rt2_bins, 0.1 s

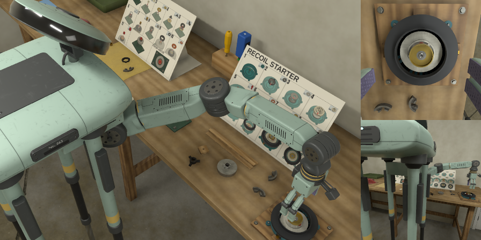R 496 -575 134, 0 0 -100, -100 1 0, 110. Base. Camera -210 -851 1163, 46 53 -71, 76 -65 0

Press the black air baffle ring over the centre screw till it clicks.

0 128 128 138 128 128 128 22 128 128 128
